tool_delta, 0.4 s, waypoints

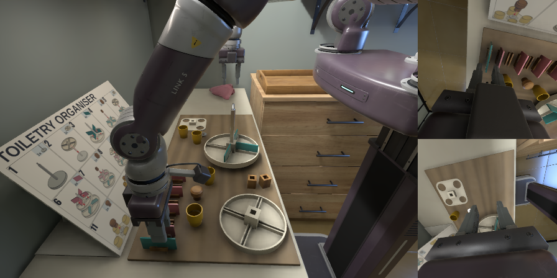R 82 240 833, 0 100 0, 100 0 -4, 42. L -104 369 259, 0 100 0, 4 0 100, 24. Base. Camera 449, -1 52 85, 100 2 0

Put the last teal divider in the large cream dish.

R500500500 L499500536500500500500 B500500500
